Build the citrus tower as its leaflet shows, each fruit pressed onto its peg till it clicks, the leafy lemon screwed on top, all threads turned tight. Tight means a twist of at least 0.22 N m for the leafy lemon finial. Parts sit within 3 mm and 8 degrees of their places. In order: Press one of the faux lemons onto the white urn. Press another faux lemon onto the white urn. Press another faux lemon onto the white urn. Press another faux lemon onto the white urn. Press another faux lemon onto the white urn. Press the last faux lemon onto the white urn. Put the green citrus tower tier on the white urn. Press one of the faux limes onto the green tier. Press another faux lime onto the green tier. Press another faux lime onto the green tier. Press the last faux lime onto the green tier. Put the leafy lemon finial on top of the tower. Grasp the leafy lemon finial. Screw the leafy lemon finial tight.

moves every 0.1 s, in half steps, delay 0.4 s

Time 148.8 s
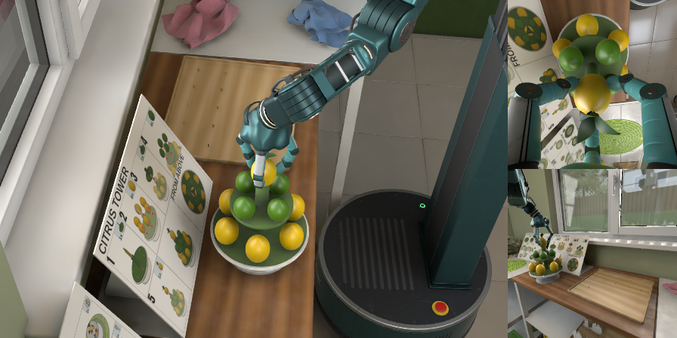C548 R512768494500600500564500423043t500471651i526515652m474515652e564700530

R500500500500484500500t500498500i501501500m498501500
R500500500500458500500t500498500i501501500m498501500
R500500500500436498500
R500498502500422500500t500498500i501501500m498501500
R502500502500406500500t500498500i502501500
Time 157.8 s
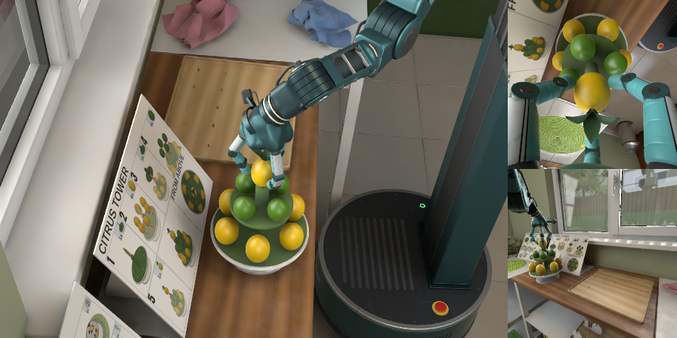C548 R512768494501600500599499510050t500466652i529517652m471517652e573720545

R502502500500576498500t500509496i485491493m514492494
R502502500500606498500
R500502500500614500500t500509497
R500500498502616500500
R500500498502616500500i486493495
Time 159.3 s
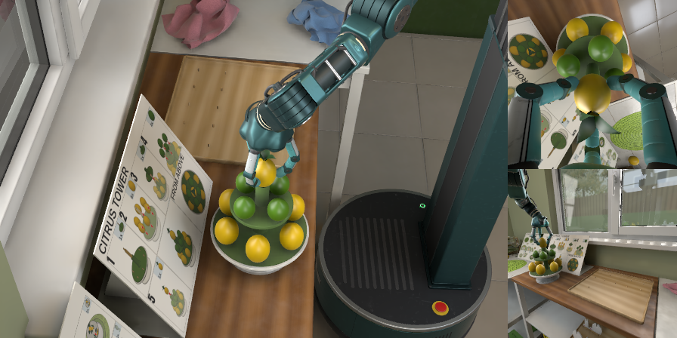C548 R512768494500600500548500412043t500471652i526515652m474515652e562696528

R498500498500496500500t500499500
R498500498500472500500t500498500i501501500m499501500
R500498498500446500500t500498500i501501500m498501500
R502498502500432500500t500497500i502501500
R502500502500418500500m498501500
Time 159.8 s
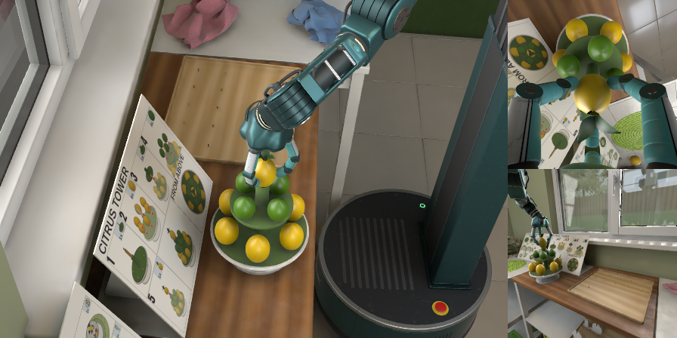C548 R512768494500600500548500412046t500470652i527516653m473516652e562695528

R502502502500402500500
R502502502500390500500t500499500m499501500
R500500502500386502500t500500501i499499500m500500501
R500500502500386502500t500504501i495497500m504498501
R500500502500388500500m504498500
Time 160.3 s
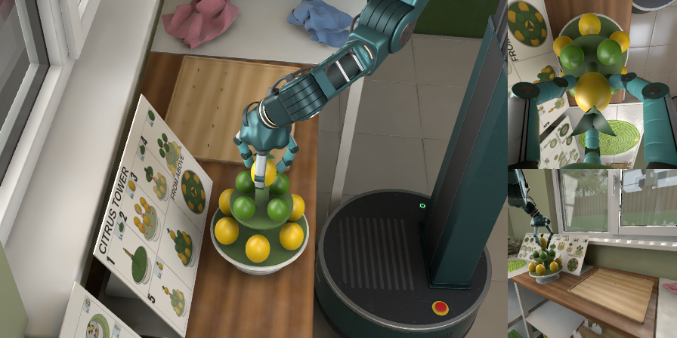C548 R512768493501600500587499451052t500466652i530517653m471517652e570713537

R498500502500418500500t500505500i495497500m505497500
R498502500t500505498i495497498m505497498
R500504500498524500500t500509497i490494496m511494496
R502504500500576500500t500511496i487493494m514492494
R502502500500606500500m515492494
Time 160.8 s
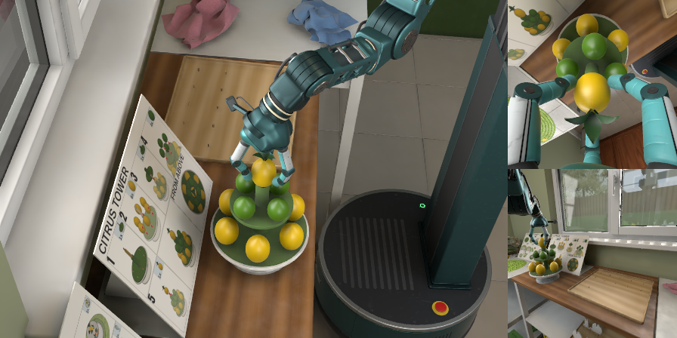C548 R512768494500600501586500551046t500469653i527515653m473516653e573722548

R500502500500614500500t500511496i488493495
R500500498500616500500
R500500498502616500500
R500500498502602500500
R498500498502584500500
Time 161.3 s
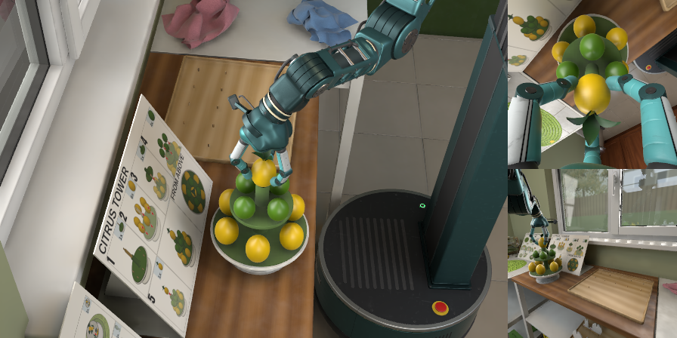C548 R512768494500600499600500502043t500470652i525514652m474515652e572718542

R498500498500574500500
R498500500500558500500t500506498i493496498m508495497
R498498500500532498500t500501500i499500500m501500500
Rt500499500i501500500m499500500
Rt500499500i501501500m499501500
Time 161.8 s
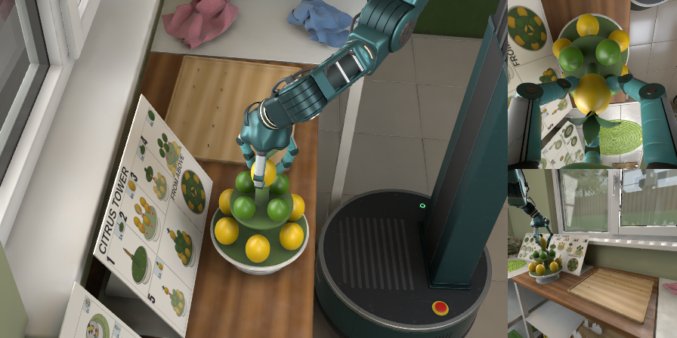C548 R512768494500600500565500424043t500470652i525515652m474515652e564701530

R500500500500488500500t500498500i501501500m498501500
R500500500500464500500t500498500i502501500m498501500
R502500500500442500500t500497500i502501500m497502500
R502498502500430500500
R502500500500414500500
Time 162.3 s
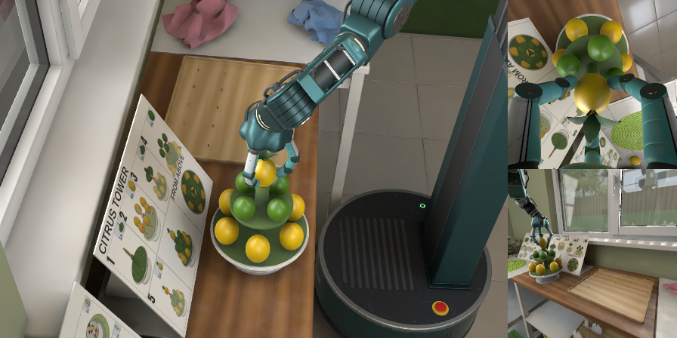C548 R512768494500600500551500414048t500468653i528516652m472516652e562696528

R500500500500398500500
R500502502500388500500i501501500
R499500504500386502500t500503500i498499500m502499500
R499500504500386502500t500506500i496498500m504498500
R500500502500392500500
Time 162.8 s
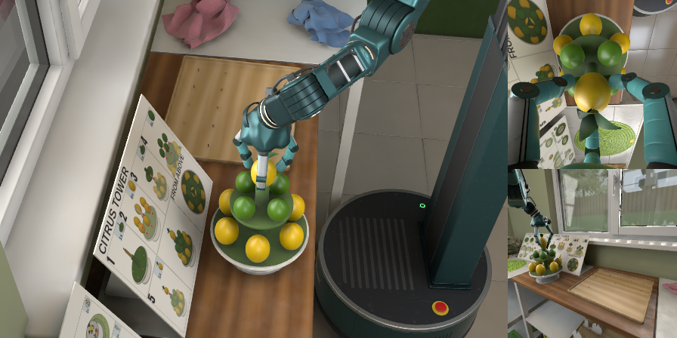C548 R512768493501600500594499466053t500465653i530517652m469518652e570714538

R498502500498430500500t500501500i496498500m504498500
R498502500498480500500t500503499i497498499m502499499
R502502500500542500500t500507497i492495497m508496497
R502502500500588500500t500511496i487492495m513493495
R502502498500610500500t500511496i487492495m514492495
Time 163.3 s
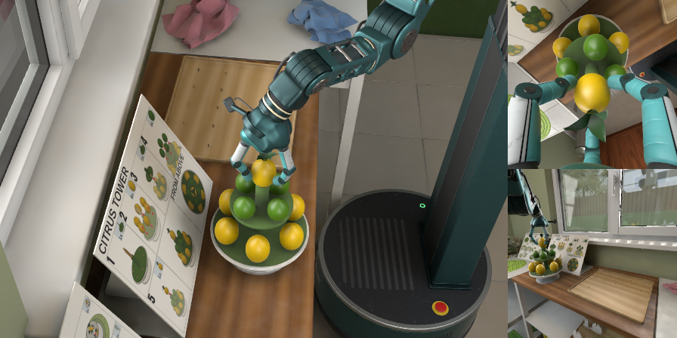C548 R512768494500600501587500550047t500469653i528516653m472516652e573722548

R500500498500616500500
R500500498500616500500
R500500498502614500500
R500500498502598500500
R500500498502582500500
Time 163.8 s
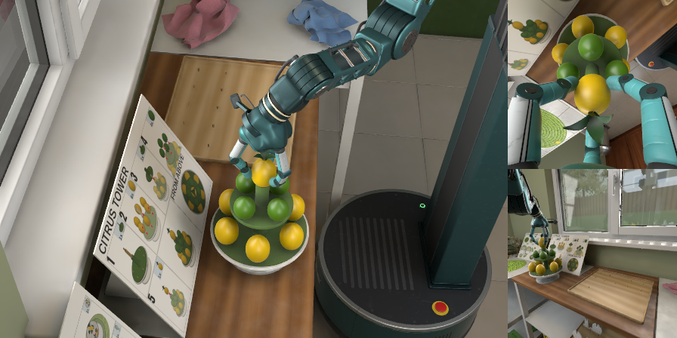C548 R512768494500600500600500497043t500471652i526515652m474515652e572717541

R498500498502572500500t500509497i488493495m511494496
R498498498502552500500t500504499i494497498m505497498
Rt500499500i500500501m499500500
R498498500500506500500i501500500
R500500500t500499500i501501500m499501500
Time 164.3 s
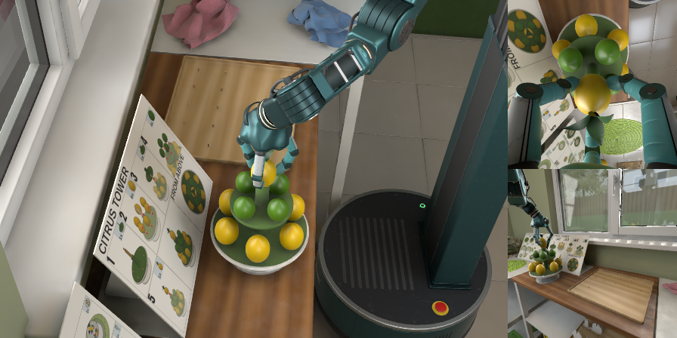C548 R512768494500600500562500422043t500471652i526515652m474515652e563699529

R500500500500482500500t500498500i501501499m498501500
R500500500500454500500t500497500i502501500m497502500
R502500500500438500500m498501500
R502498502500426500500t500498500
R502498500500408500500i501501500m499501500
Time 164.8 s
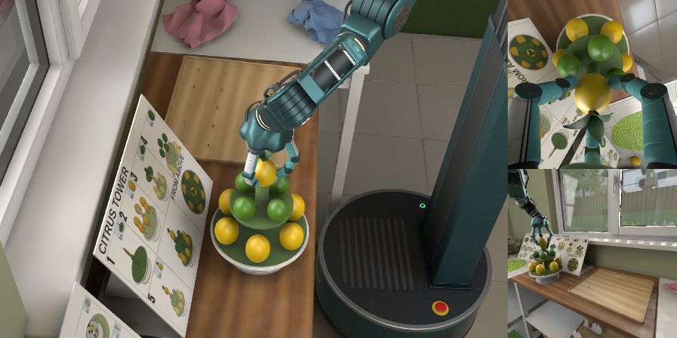C548 R512768494500600500549500413047t500469652i528516653m472516652e562697528

R500500502500394500500t500499500
R500500502500388500500t500499500
R499500504500386500500t500504500i496498500m503498500
R500502502500386500500
R498502502498402502500t500504500i496498500
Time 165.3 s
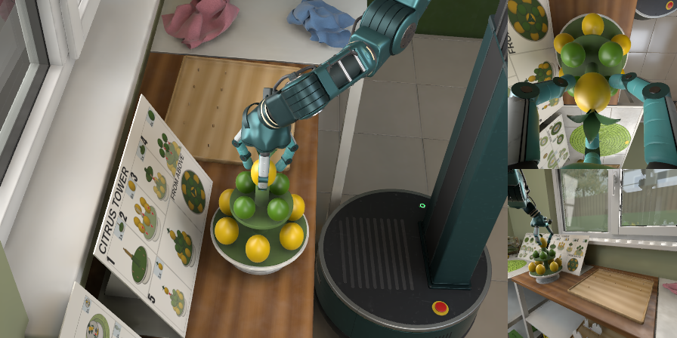C548 R512768493501600500596499472053t500465652i530517652m470518652e571715539

R498502500498444502500t500501500i497498500m503498500
R500502502500498500500t500501500i498499499m501499500
R502502500500558498500t500505498i493496497m507496498
R502502500500598500500t500510497i488493495m512493496
R500500498500612500500t500512496i488493495m513492495
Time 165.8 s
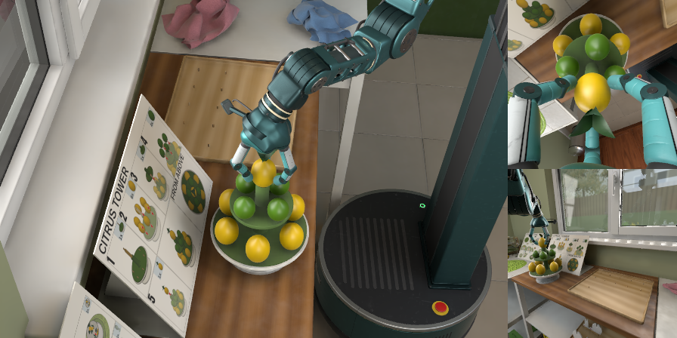C548 R512768494500600500585500552047t500469652i527516653m472516652e573722549

R498500498500614500500
R498500498502616500500
R498498498502610502500
R498498500502592502500
R498500498502576500500
